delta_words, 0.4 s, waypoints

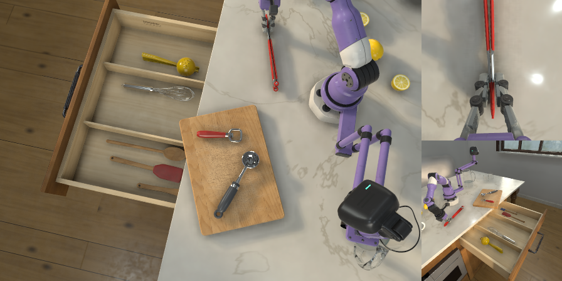R 187 978 638, 9 91 -42, -99 5 -9, 8. Camera 1161, -1 97 24, 100 1 0

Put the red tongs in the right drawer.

R left 1 up 10 tipaway 0 close 4
